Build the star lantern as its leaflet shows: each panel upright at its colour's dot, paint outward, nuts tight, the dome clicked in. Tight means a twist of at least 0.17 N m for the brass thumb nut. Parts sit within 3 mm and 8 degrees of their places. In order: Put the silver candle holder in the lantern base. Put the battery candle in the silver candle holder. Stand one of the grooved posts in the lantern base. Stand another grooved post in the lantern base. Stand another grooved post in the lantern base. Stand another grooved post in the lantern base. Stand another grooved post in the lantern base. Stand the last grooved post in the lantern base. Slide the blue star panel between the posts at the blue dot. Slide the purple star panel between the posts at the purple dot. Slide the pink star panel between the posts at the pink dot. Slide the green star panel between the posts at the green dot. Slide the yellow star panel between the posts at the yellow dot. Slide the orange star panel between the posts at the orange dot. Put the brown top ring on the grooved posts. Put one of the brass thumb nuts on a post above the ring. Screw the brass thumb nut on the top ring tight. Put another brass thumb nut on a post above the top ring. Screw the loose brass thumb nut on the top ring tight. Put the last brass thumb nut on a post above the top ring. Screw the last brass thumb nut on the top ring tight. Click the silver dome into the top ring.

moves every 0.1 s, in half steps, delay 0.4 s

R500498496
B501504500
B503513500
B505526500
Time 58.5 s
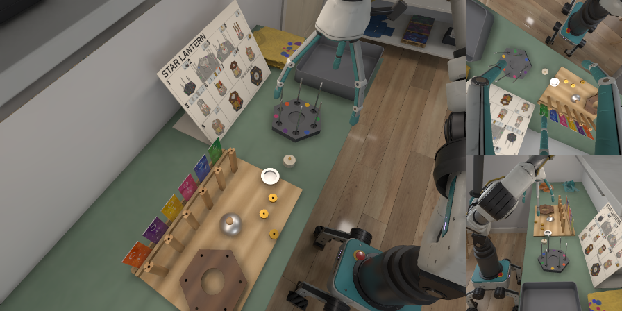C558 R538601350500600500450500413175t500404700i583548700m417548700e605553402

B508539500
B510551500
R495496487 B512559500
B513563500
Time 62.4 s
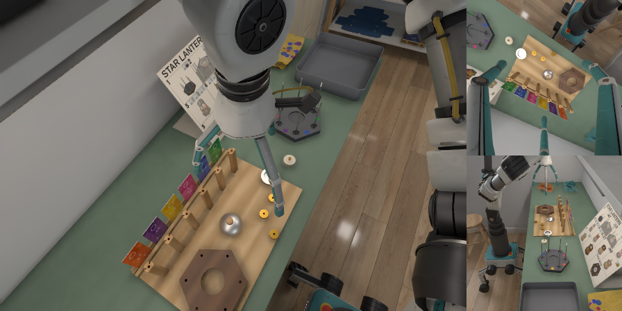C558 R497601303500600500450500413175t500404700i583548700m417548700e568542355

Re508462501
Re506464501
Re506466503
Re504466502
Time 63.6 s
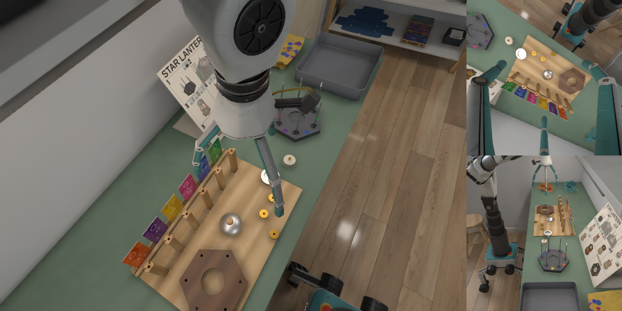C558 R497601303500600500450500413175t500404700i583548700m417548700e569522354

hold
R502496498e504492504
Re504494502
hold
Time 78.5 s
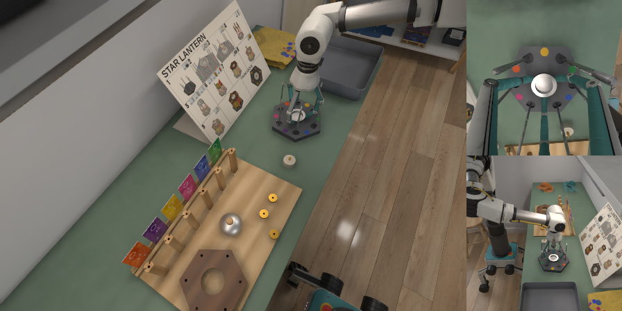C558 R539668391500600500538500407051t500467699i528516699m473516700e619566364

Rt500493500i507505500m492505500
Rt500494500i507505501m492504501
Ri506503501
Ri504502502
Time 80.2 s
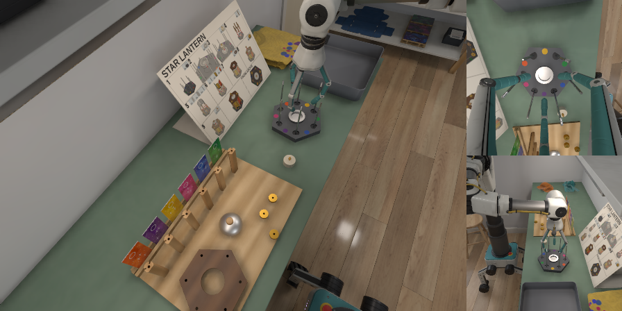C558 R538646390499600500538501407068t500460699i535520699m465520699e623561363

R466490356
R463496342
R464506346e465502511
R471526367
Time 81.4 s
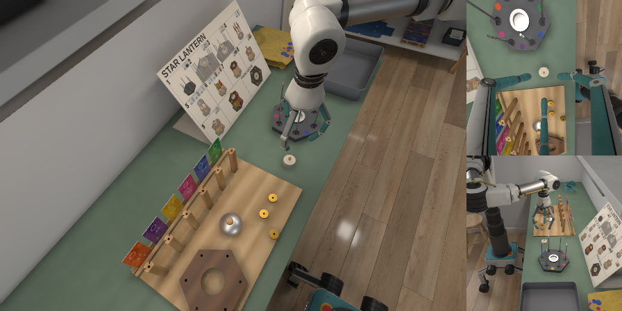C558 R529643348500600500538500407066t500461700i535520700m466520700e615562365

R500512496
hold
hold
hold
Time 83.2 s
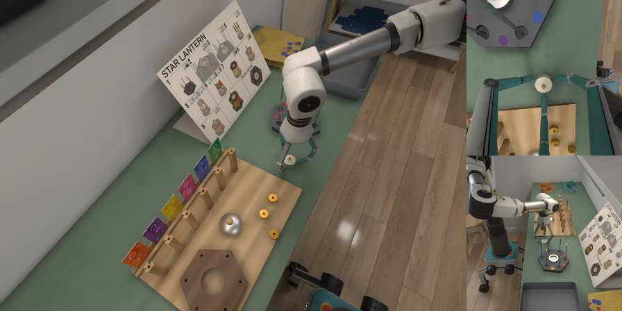C558 R528671348500600500538500407052t500467699i528516699m472516699e611571365

Ri496498500m504498500
Rt500505500i496498500m504498500
Rt500504500i496497500m504498500
Rt500504500i496497500m504498500
Rt500504500i496498500m504498500
Rt500504500i496498500m504498500
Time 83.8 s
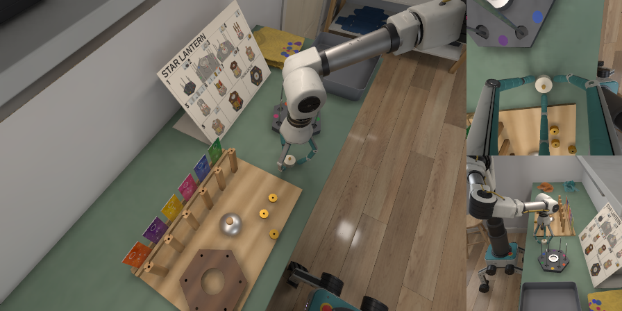C558 R528672348500600500538500407046t500471699i525515699m474515699e611571365

Rt500499500i501500500m500500501
Rt500503499i495497498m505497498
Rt500508497i489494496m511494496
Rt500512497i486492496m514492495
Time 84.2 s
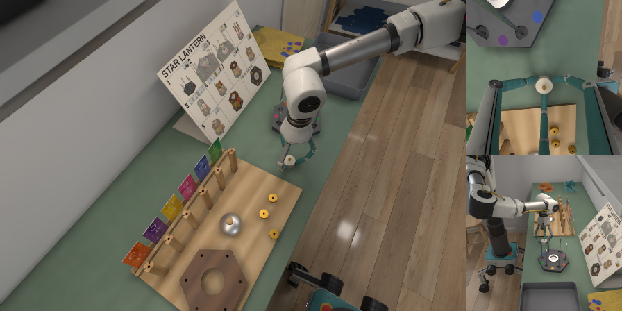C558 R528672348500600500538500407036t500476699i521512699m479512699e611571365

R500496496
R500486496
R500470496m513492496
R500442498
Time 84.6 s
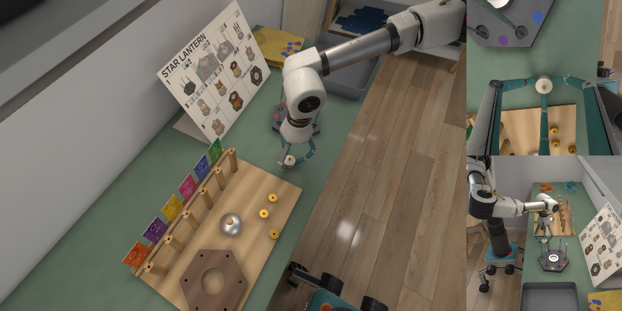C558 R528672348500600500538500407033t500477699i520511699m481512699e611571365

R500414498
R500384498
R500362498
R500356496e516458500
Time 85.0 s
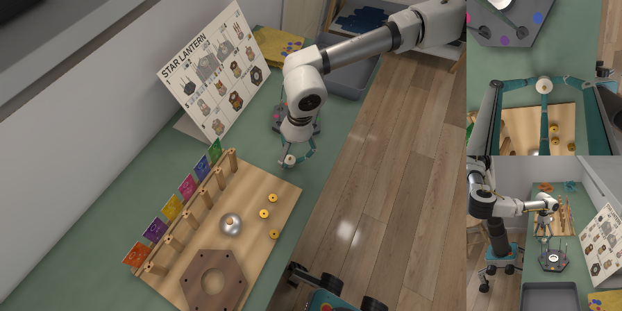C558 R528669348499600500538500407032t500478699i519511699m481512699e611570365

R502360496500500498500
R502382500
R503408506
R509442527
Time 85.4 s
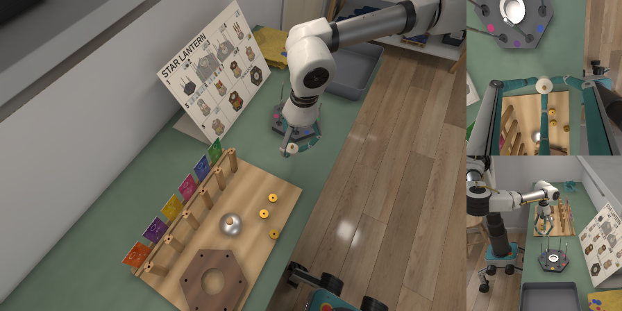C558 R528651348499600500538500407032t500478699i519511699m481512699e614566365

R515470554
R524486587
R531496613
R538500632i486492495
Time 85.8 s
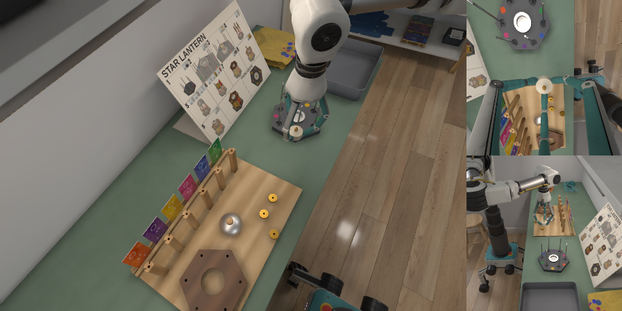C558 R528633349500600500538500407032t500478699i519511699m481512699e615560365

R539502640
R536502632
R531502615
R524500585
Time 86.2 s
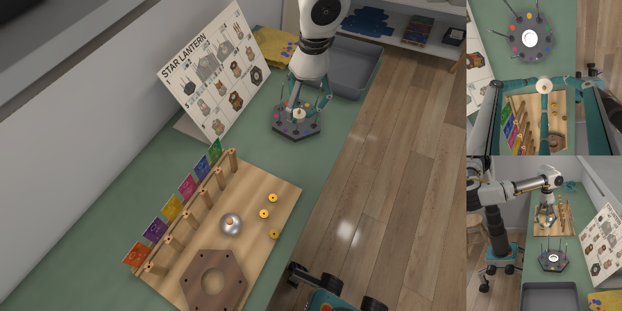C558 R532630363500600500538500407032t500478699i519511699m481512699e620559364

R517498556
R509498529
hold
hold
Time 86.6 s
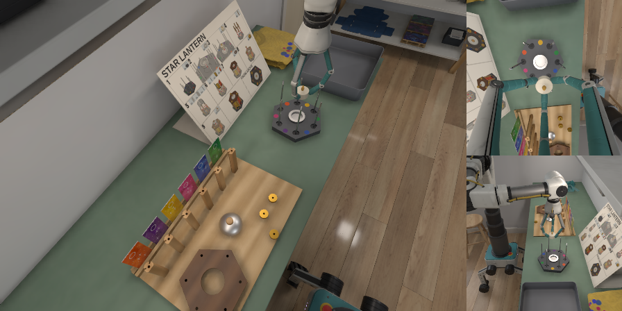C558 R537631384500600499538499407032t500478699i519511699m480512699e623559363

hold
R500496496
hold
hold
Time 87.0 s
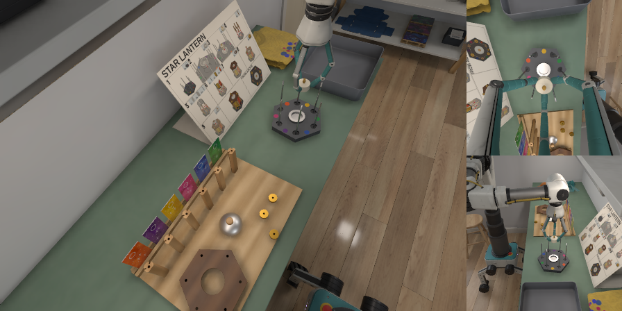C558 R539631390500600500538500407032t500478699i519511699m480512699e624559363

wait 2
R500508498
R502524500
R502554500
R500580500
R500602498
R500612496
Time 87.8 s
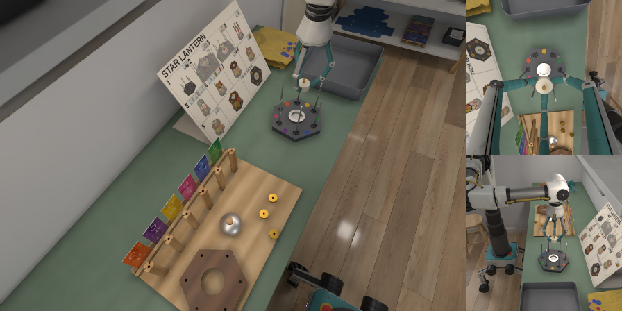C558 R539632390500600500538500407032t500478699i519511699m480512699e624559363

R502610496
R502596496
R502570498e488510503
R500546496
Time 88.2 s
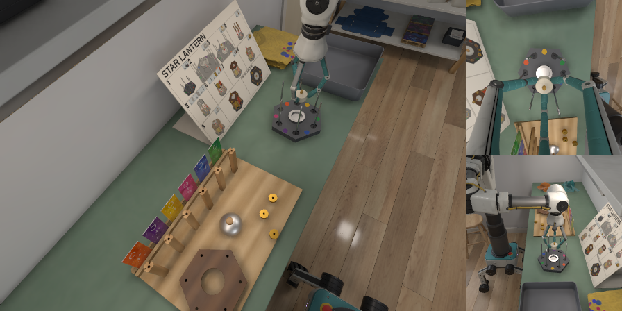C558 R538645391500600500538500407032t500478699i519511699m480512699e623561363

R500528498
R500520496
R500518498
R500514498
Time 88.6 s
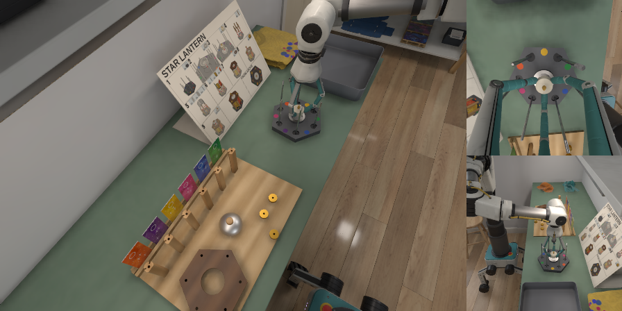C558 R539661391501600500538500407032t500478699i519511699m480512699e621564363

hold
R500502496
hold
hold
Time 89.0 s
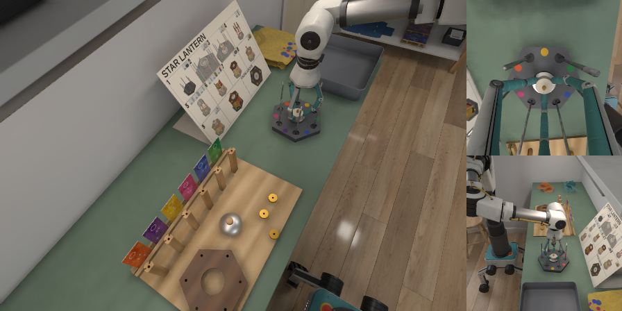C558 R539665391500600500538500407032t500478699i519511699m480512699e620565364

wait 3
Rt500507498i490494497m509495498
Rt500502499i497498499m503498499
Rt500499500i501500500m499500500
Rt500499500i501501500m499501500
Rt500499500i501501500m498501500
Rt500498500i502501500m498501500
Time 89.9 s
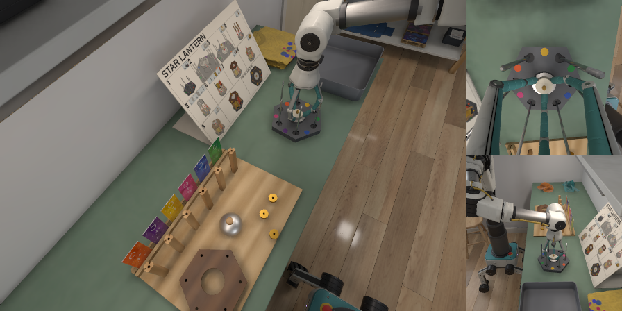C558 R539666391500600500538500407032t500477699i519511699m480512699e619565364

Rt500496500i504503500m496503500
Rt500496500i504503500m496503500
Rt500498500i504503501m495503501
hold
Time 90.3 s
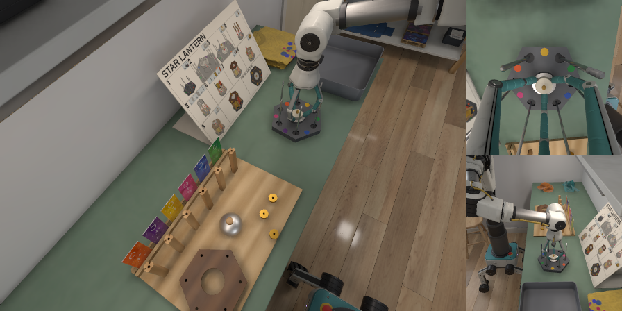C558 R539666391500600500538500407036t500475699i521512699m479512699e619565364

Rt500501500i500499500
hold
Rm497502501
R500486498i499500500
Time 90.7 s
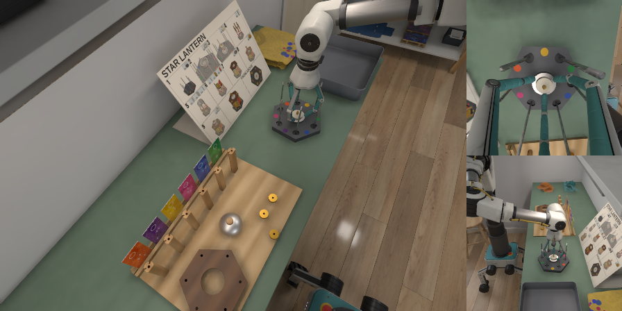C558 R539666391500600500538500407045t500471699i525515699m476514699e619565364

R500468498
R500430498
R500396496t500499500i501500500m501499500
R500364496
R500352496
R495362491500498500500t500499501
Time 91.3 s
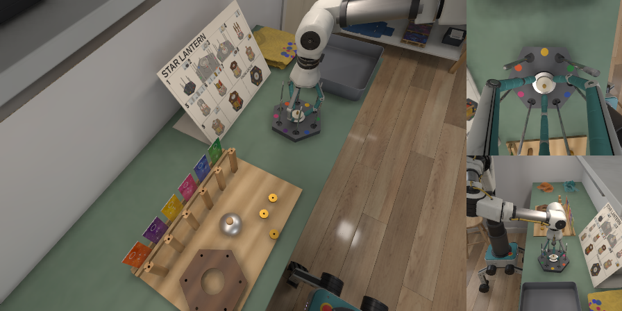C558 R539663391500600500538500407045t500472699i524514699m473516700e620565364

R486386483500496500500
R461424462500488500500i501501500
R437454440498478498500
R410478415498468498500
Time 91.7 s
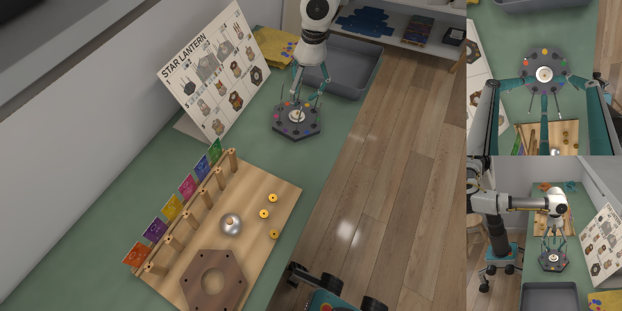C558 R539643391500600501538501407046t500471699i525514699m474515700e623561363

R389490397500462498500e410508521
R378496386500458500500e396508520
R375498382500456500500
R375498380500456500500
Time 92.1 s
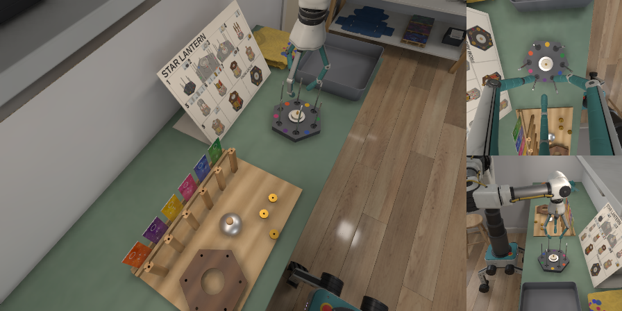C558 R532630385499600500545500410047t500470700i526515699m474515700e621559364

R375498380500456500500
R377500382500456502500
R382504388500458502500
R402522406500466502500
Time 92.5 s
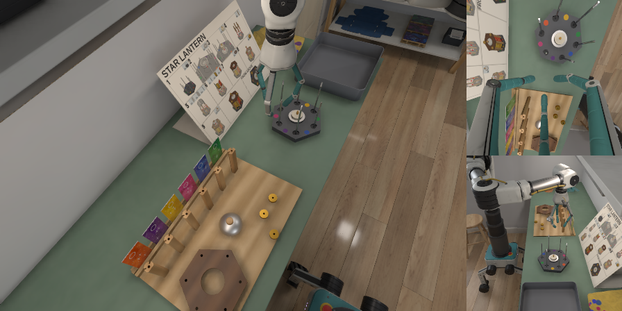C558 R513630367500600500564500423047t500470700i526515699m474515700e604561367

R426542429500474500500
R458552456
R480548478500492502500
R495530491
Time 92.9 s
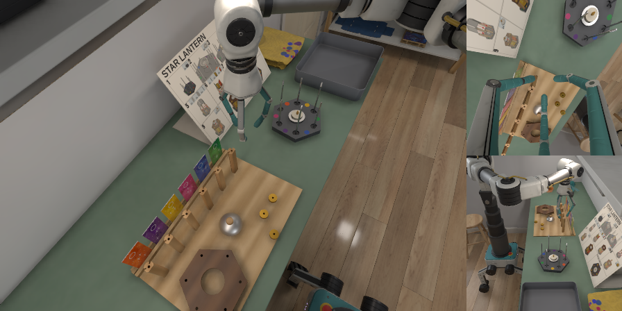C558 R493631348500600500581500441047t500470700i526515699m474515700e582563367

hold
hold
R500498496500500500500
hold
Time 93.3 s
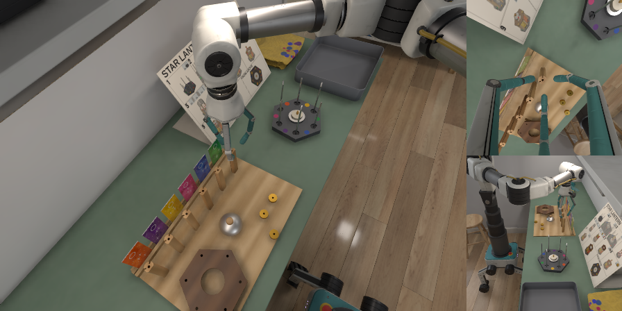C558 R485639341500600500586500449047t500470700i526515699m474515700e571567364

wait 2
R500506498t500506500i497498501m504497500
R498518500e502500500
R498540500t500506500i496498500m504497500
R498558500i495497500m504498500
R500574498t500505498i494496498m506497498
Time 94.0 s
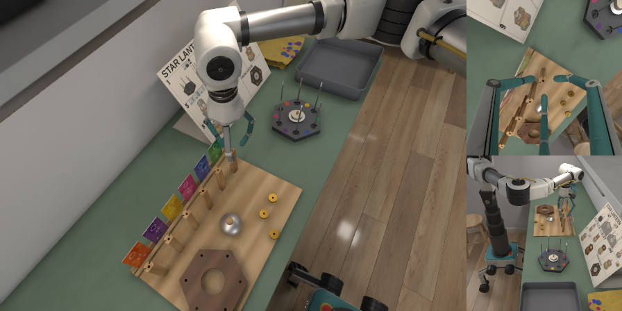C558 R485640341500600500586500449047t500470700i526515699m474515700e571568364

R500576498t500501500i498499500m502500500
R500564498
R500544498
R500524498
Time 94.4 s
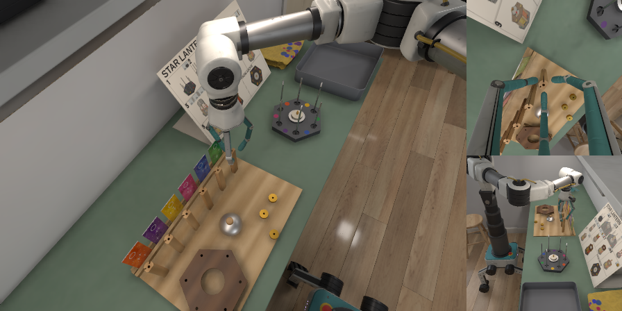C558 R485647341500600500586500449033t500478700i520512700m480511699e571569364

hold
hold
hold
hold
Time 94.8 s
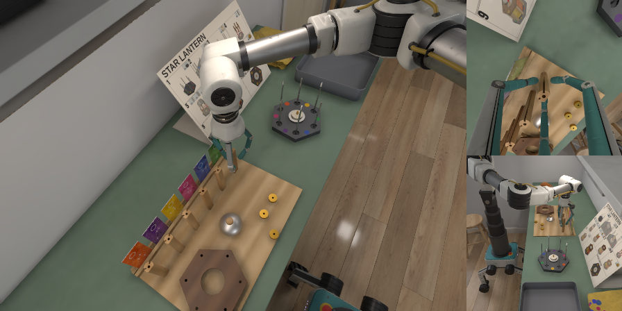C558 R485657341500600500586500449031t500478700i519511700m481511699e570574363

Rt500506500i496497500m504497500
hold
Rt500506500i495497500m504497500
Rt500506500i495498500m504497500
Rt500501500i499500500m504498500
Rt500504499i496497499m504498499
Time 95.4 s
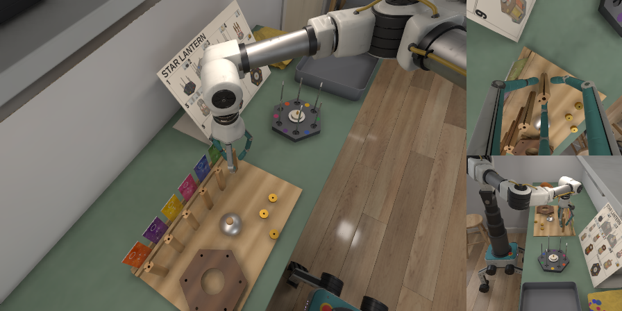C558 R485658341500600500586500449028t500480700i519511700m482511699e570574363

Rt500510496i488492495m511494495
Rt500514495i483490493m514491494
R500490496
R500478496t500512496m514491494
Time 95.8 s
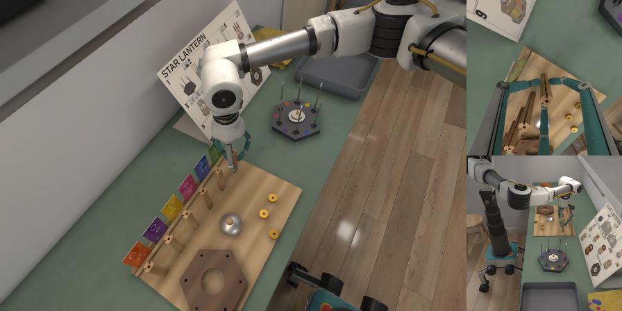C558 R485658341500600500586500449019t500485700i515509700m486508700e570574363

R502452498500498500500
R506422503500494500500
R513394513500478500500
R528374527500456500500
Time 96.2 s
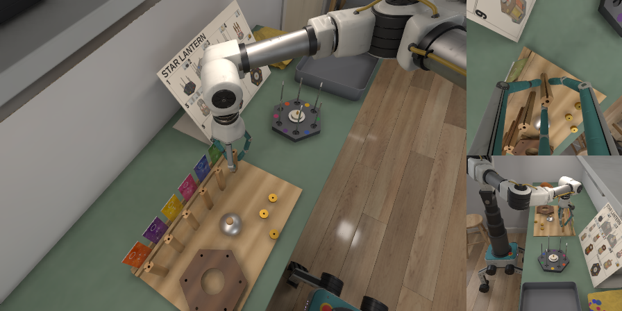C558 R485658341500600500586500449017t500487699i514508699m487508699e570574363

R542364544500434500500
R555364557500418500500
R569380573500406498500
R582408590500402498500i484490494m515491494
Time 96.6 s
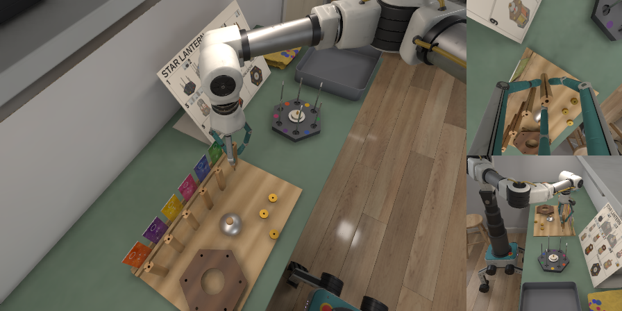C558 R485648342500600500588500452017t500487699i514508699m487508699e572570364

R596440606500400498500t500514495i482489493m518490493
R603468616500402500500t500516494i479488491m520489491
R609486621500404500500i478487491
R611494621500406500500m520488491
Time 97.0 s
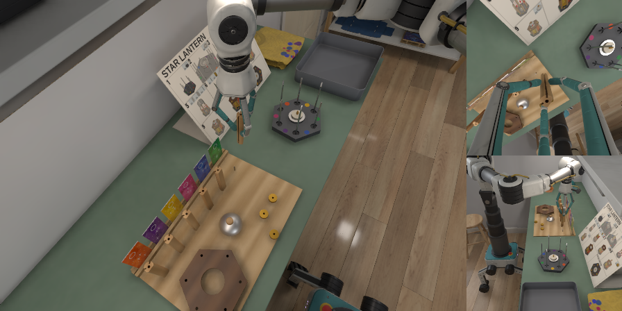C558 R493627351499600500600501492017t500487699i514508699m487508699e581562367

R611496623500406500500e597492489
R613496623500406500500e584490488
R609496619502408500500e574490487
R604498612502412498500
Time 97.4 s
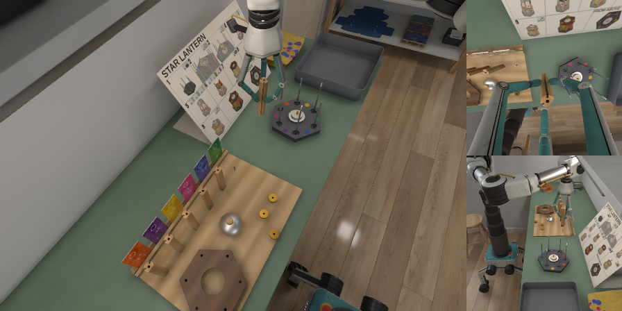C558 R509619370500600500589501545016t500488699i514508699m488508699e597559367

R591500597502422498500
R573504579502438500500
R551510553502456500500
R529520529502474500500t500513496i481489492m517490493
